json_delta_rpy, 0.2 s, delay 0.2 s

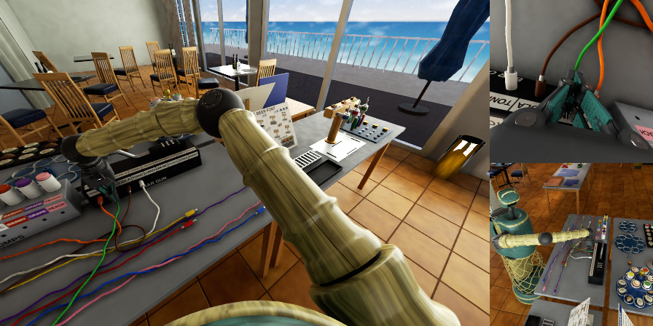R 713 383 886, 5 2 -100, -41 91 0, 0. Base. Camera 134 -20 1427, 76 -18 -62, -22 -97 0

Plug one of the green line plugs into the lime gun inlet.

{}
